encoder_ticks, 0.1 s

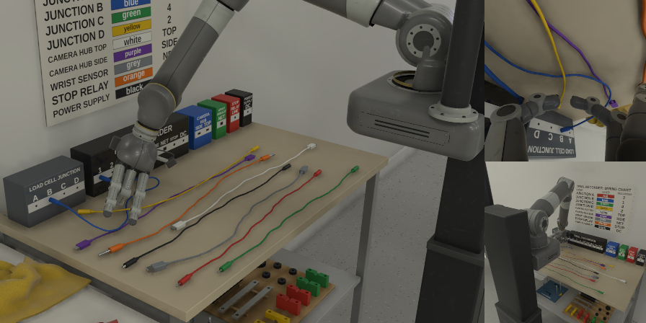R joints -10 66 19 86 -12 10 -116, 666 338 39, 24 35 -91, -75 66 6, 16, tips 0 -21 157, 30 125 157, 0 19 160, -30 125 157. Torso joints 945. Base. Camera -388 1323 761, 52 -76 -40, -82 -58 3
1931,2804,2266,3032,1910,2167,729,16,0,-21,157,30,125,157,0,19,160,-30,125,157,945,0,0,2048

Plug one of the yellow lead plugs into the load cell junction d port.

1933,2834,2269,3017,1907,2149,731,16,0,-20,158,30,125,156,0,19,160,-30,125,157,945,0,0,2048
